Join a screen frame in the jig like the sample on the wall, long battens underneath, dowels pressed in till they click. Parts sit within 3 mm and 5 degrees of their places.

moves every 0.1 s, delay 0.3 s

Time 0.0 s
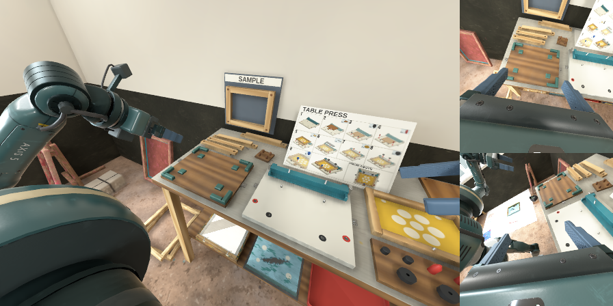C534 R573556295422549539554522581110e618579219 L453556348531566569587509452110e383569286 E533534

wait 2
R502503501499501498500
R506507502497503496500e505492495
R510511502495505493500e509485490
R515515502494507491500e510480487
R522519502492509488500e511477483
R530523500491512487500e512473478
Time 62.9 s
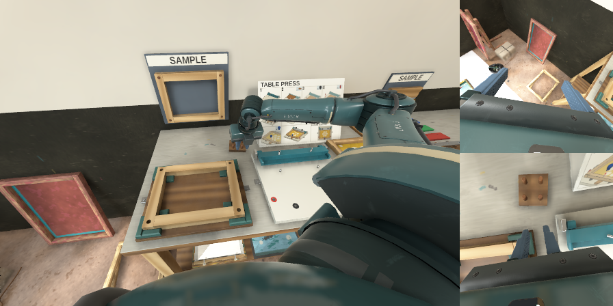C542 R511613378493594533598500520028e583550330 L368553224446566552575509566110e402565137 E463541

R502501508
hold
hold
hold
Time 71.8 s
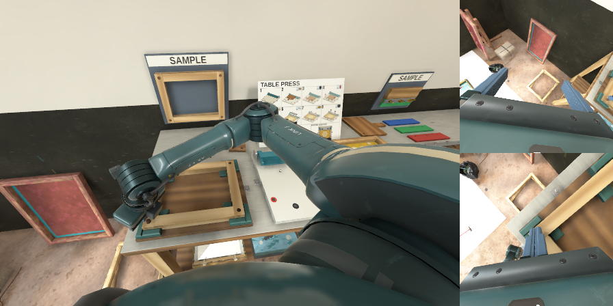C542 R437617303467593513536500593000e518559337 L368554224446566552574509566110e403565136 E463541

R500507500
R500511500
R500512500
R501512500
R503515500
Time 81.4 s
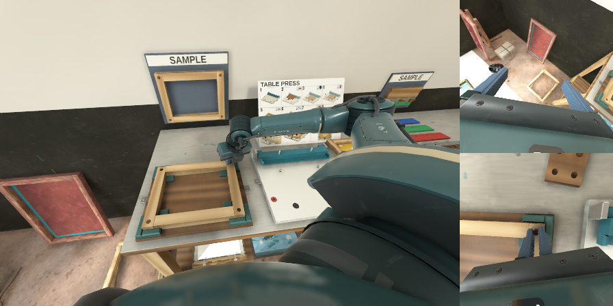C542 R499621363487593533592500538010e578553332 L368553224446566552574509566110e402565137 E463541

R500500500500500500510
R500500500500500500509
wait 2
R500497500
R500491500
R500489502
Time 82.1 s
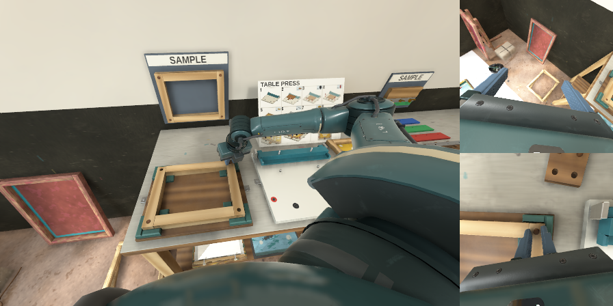C542 R499621363487593533592500538019e578553332 L368553224446566552574509566110e402565137 E463541

R498491507
R497495508
hold
hold
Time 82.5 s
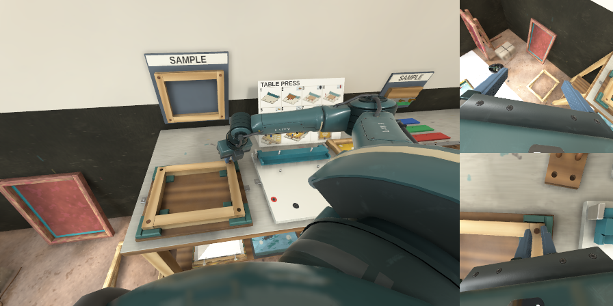C542 R499618363486593533592500539019e578553332 L368553224446566552574509566110e402565137 E463541

hold
R500500500500500500481
hold
hold
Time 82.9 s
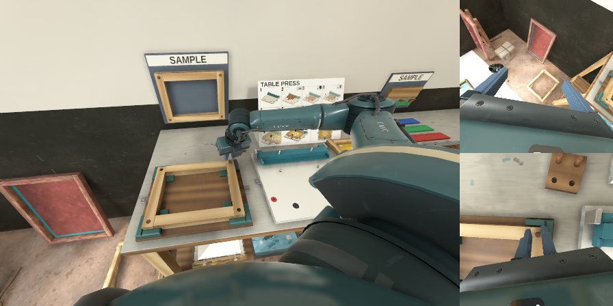C542 R498617365487594533592500538019e578552333 L368553224446566552574509566110e402565137 E463541

hold
hold
hold
R500502500
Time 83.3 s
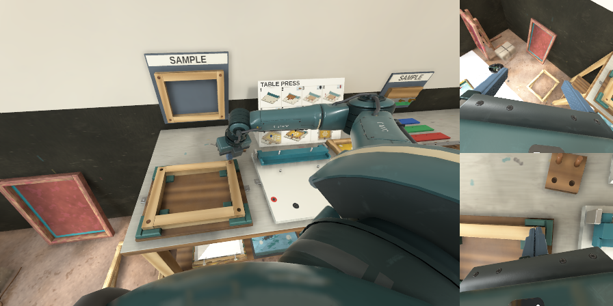C542 R498617365487594533592500538000e578552333 L368553224446566552574509566110e402565137 E463541

R500506500
R500510500
R501512500
R501513499
R503517498
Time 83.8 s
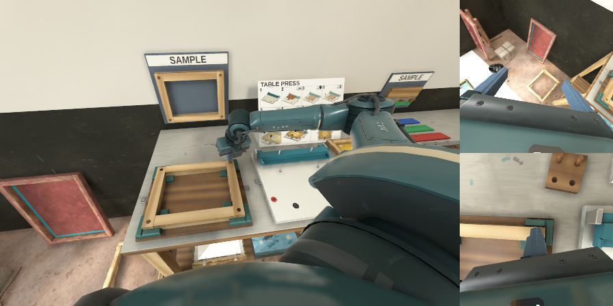C542 R498618365487594533592500538000e577553333 L368553224446566552574509566110e402565137 E463541

R503519498
R504520497
R504520497
R504520497
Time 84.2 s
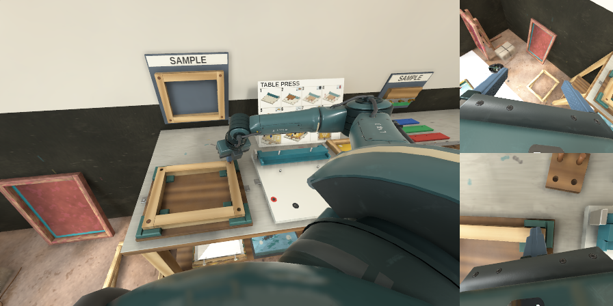C541 R497620366485593535592500538000e577554333 L368553224446565552574509566110e402565137 E463541

R504517497
R503513498
R502510498
hold
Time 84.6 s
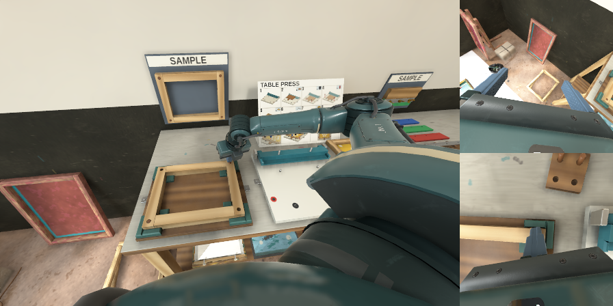C541 R497621367485592535592500539000e578554333 L368553224446565552575509566110e403565137 E463541

hold
hold
R502512498
R503515498e498499501
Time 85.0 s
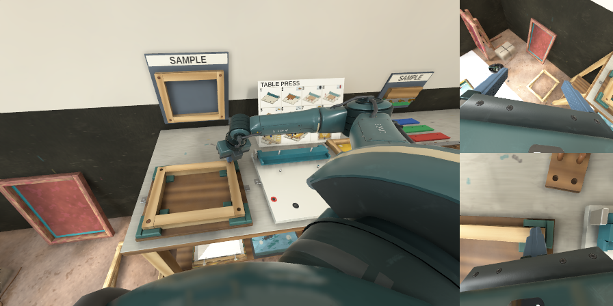C542 R498621366486593534592500538000e577554333 L368553224446566552574509566110e402565137 E463541

R503520498
R504523499
R504524498
R504522497
hold
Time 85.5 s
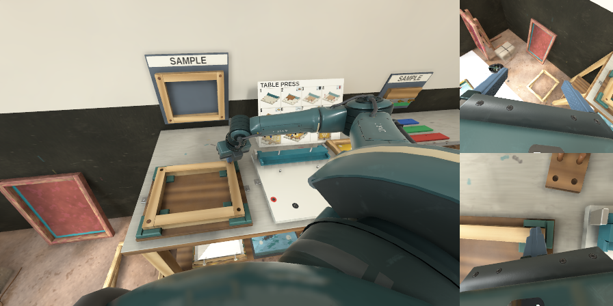C541 R498621367485592535592500538000e577553334 L368554224446565552574509566110e403565137 E463541

R504521496
hold
R505521496
R505521497
hold
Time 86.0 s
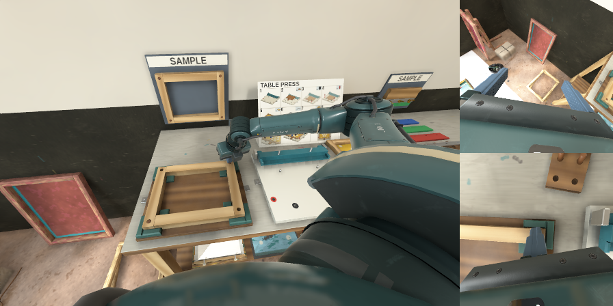C541 R498622367485592536592500539000e577554334 L368554224446565552574509566110e403565137 E463541

hold
R504520497
R503514497
R502508498
R502507498
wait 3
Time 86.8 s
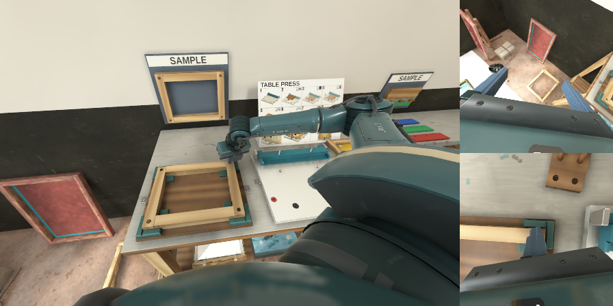C542 R498622366485593535592500539000e577554333 L368554224446566552575509566110e403565137 E463541

R502494498499500499528
R502481499
R503472508500501500500
R507475516500502500500
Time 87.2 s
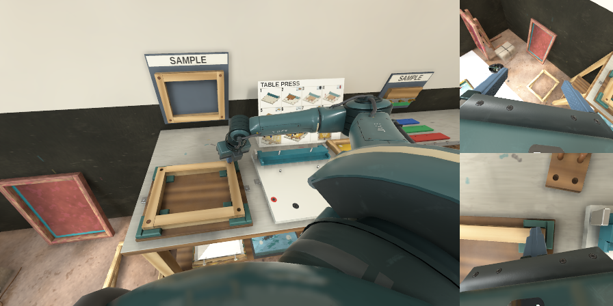C542 R498622366486593534592500538000e577553333 L368553224446566552574509566110e403565137 E463541

R513487531500504500500
R519499543500506500500
R523506550501507500500
R523508550501506501500
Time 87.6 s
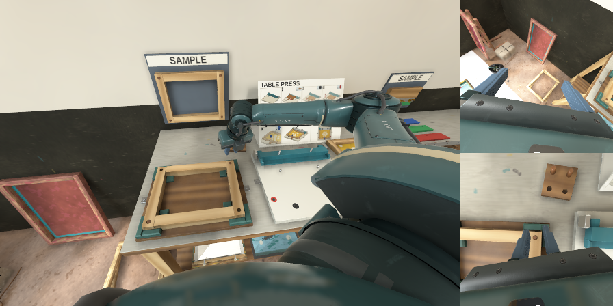C542 R500612370487593534593500537028e579551332 L368553224446566552574509566110e403565137 E463541

R521507546501506501500
R518506540501505500500
R513504529501504500500
R508503518501503500500e496498502
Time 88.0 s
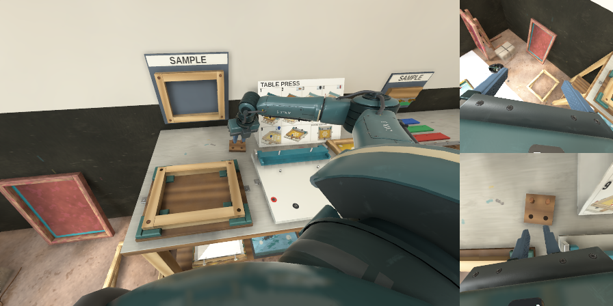C542 R509614391490593535596500528028e578551332 L368553224446566552575509566110e403565137 E463541

R504501509
hold
hold
hold
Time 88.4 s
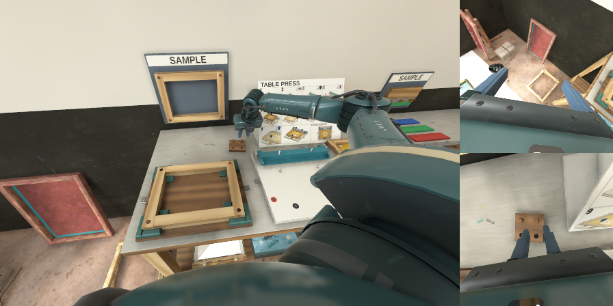C542 R514616402491593536597500523028e575552334 L368553224446566552575509566110e403565136 E463541

hold
R498510506
R497519512
R496524512
R498523508
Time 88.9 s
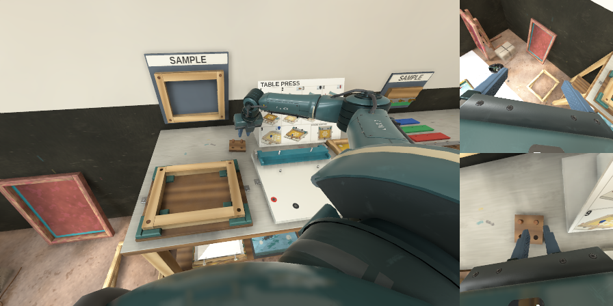C542 R514616402492593537597500522028e575552334 L368553224446566552574509566110e402565137 E463541

R499519503
R500515501
R500508500
hold
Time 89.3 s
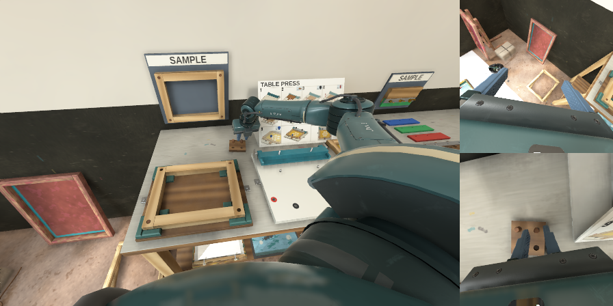C542 R513625406492593536597500522028e570555336 L368553224446566552575509566110e402565137 E463541

hold
R500500500
hold
hold
R500500500500499500472
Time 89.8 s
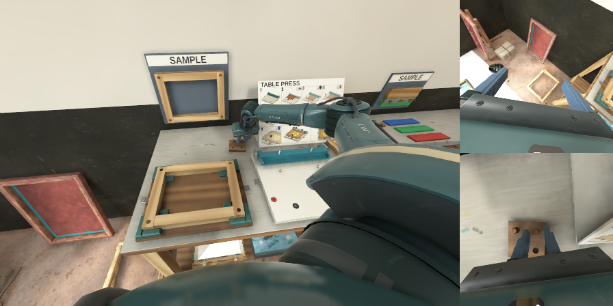C542 R513628406492593536597500522028e569556336 L368553224446566552575509566110e402565137 E463541

hold
R500500500500500500500
hold
hold
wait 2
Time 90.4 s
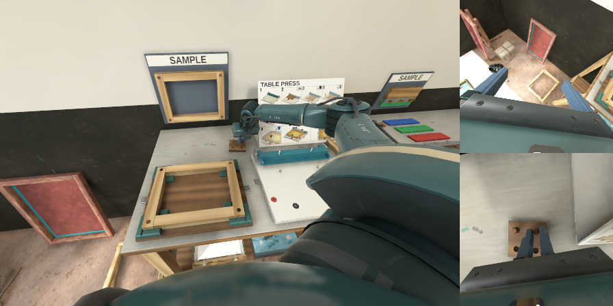C542 R513628406491593536597500523012e569556336 L368553224446566552574509566110e402565137 E463541

hold
R500488500
R499475499
R496465497500499500500
R489464492500497500500
R476473484500495500500
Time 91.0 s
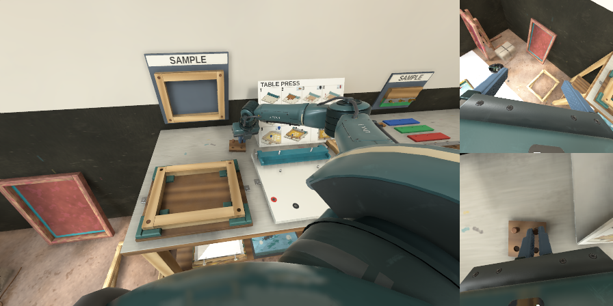C542 R513627406491593536597500523010e570556336 L368553224446566552574509566110e402565136 E463541

R465487475500492500500
R457497471500490500500e488497505
R455501469500489500500
R454502468499489500500
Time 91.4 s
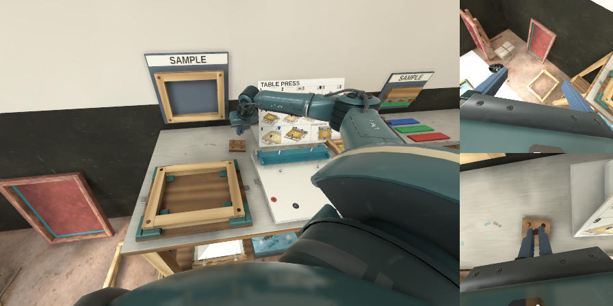C542 R508613403490593536596500527010e571552336 L368553224446566552574509566110e402565137 E463541

R454502468499489500500
R455501469500489500500
R455501468500489500500
R454501468500489500500
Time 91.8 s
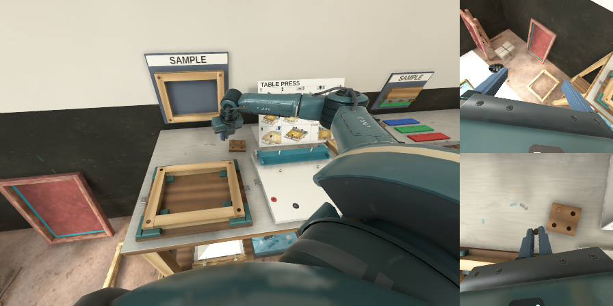C542 R489612390484593534591500541010e565552338 L368553224446566552574509566110e402565137 E463541

R455501469500490500500e469500505
R454502469500490500500e466500504
R455501469500489500500e467502502
R455502468500489500500e465504500
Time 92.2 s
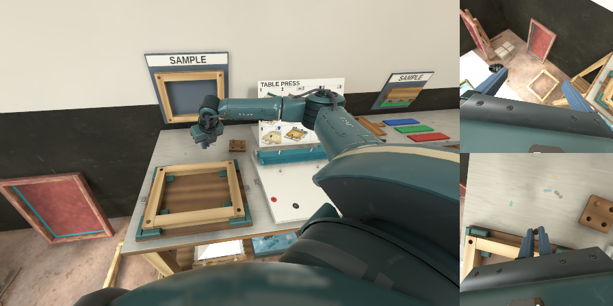C542 R470613376479593531583500555010e554553341 L368553224446566552574509566110e402565137 E463541

R456501469500489500500e464502499
R460501472500491500500e467500498
R466501476500492500500e473500497
R476500483500494501500e481501497
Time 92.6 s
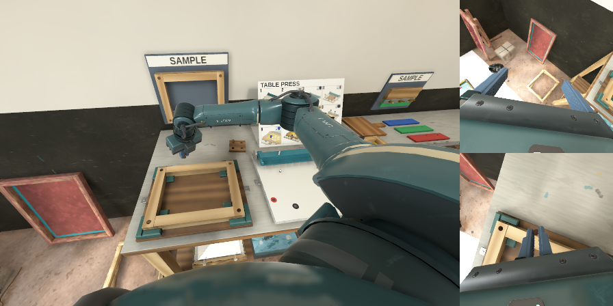C542 R451614363475593528574500568010e539555342 L368554224446566552574509566110e403565136 E463541

R485500489500496501500e487503497
R493500495e495501499
Re499499500
hold
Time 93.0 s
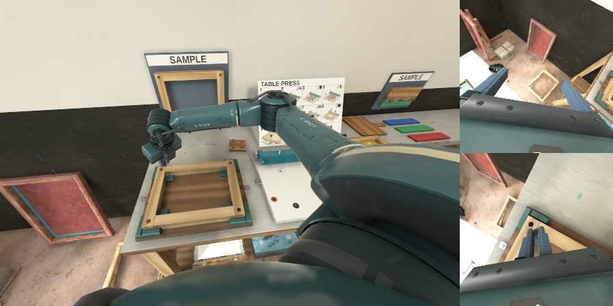C542 R437614353472593524565500576010e527554341 L368553224446566552574509566110e402565137 E463541

hold
hold
hold
R496505504
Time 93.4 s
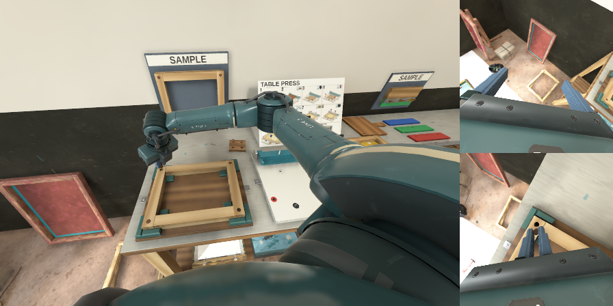C542 R435614351471593524564500577010e525554340 L368553224446566552574509566110e402565137 E463541

R493510507
R494512505
R497509503
R499506501
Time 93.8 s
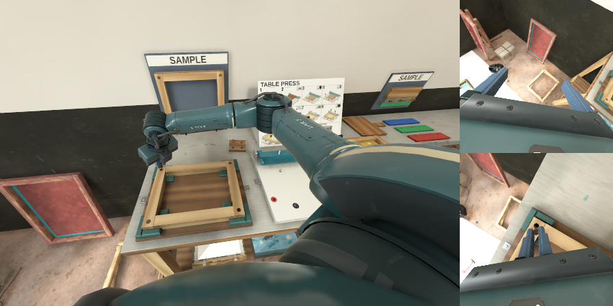C542 R434615352471593524564500577010e525555340 L368553224446566552574509566110e402565137 E463541

R499505500
R500506500
R500506500
R500505500
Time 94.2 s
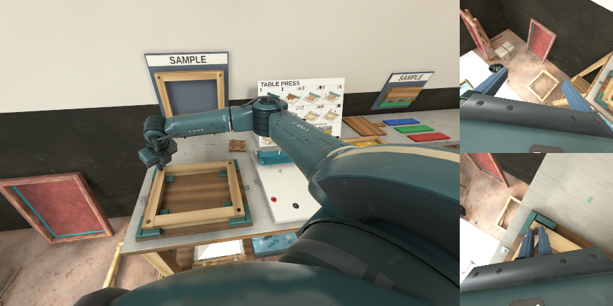C542 R433619353471593524564500577010e523557339 L368553224446566552574509566110e402565137 E463541

R500504500
R500503500
hold
hold
